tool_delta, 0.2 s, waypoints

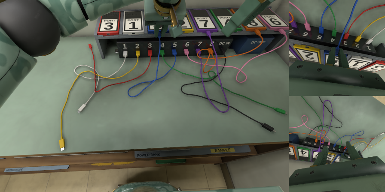R 194 151 275, -16 96 21, -80 0 -60, 55. L 54 280 446, -2 91 42, -100 0 -5, 11. Base. Head -3 57. Camera 1223, 0 84 54, 100 0 0

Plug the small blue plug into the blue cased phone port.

R500500500 L503500498500499500489 B500500500 E500500
